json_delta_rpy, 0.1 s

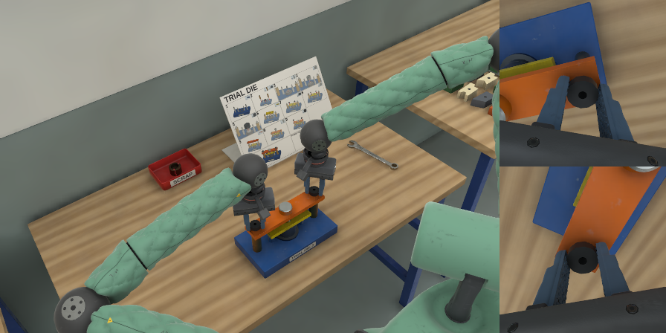R 624 -39 147, 0 0 -100, 67 74 0, 30. L 586 173 146, 0 0 -100, 30 95 0, 31. Base. Camera -199 480 1147, 68 -27 -68, -42 -91 -7

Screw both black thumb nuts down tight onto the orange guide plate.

{"right": {"rotation": {"roll": 0.1, "pitch": 0.0, "yaw": -12.0}, "grip": 0.00}, "left": {"rotation": {"roll": 0.0, "pitch": 0.0, "yaw": -11.8}, "grip": 0.00}}
